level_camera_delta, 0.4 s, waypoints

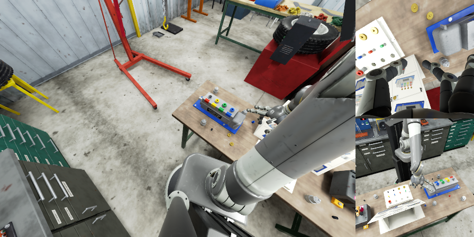R 518 641 305, -1 100 4, -36 -4 93, 38, tips 0 -32 176, 30 125 157, 0 30 178, -30 125 156. Base. Camera 820, 0 87 49, 100 0 0

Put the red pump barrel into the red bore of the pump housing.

R606519402499483499501t500500500i500500500m500500500r500500500 B500500500
